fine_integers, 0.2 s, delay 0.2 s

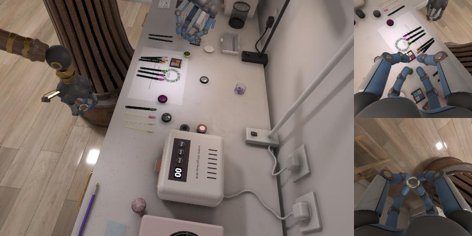R 451 -291 610, 0 0 -100, -78 63 0, 34, tips 0 -27 178, 26 0 178, -1 27 178, -27 0 178. L 562 168 871, 5 -64 -77, -60 -63 49, 34, tips 0 28 179, 26 0 178, 0 -26 178, -26 0 178. Camera 1131 -360 1442, -40 38 -84, 61 79 7
45069,-29065,60979,13598,-28311,-40,3369,0,-2657,17849,2610,2,17810,-55,2672,17796,-2693,-49,17849,56211,16804,87129,23542,-7554,3388,3409,0,2765,17866,2606,22,17846,17,-2603,17848,-2596,29,17826

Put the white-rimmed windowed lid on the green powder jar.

45001,-29012,65398,13408,-28528,-448,1834,0,-2390,17711,2044,7,17637,-14,2246,17601,-2304,6,17677,56213,16813,87160,23544,-7554,3388,4917,0,3465,17866,3510,22,17852,17,-3380,17877,-3497,29,17832
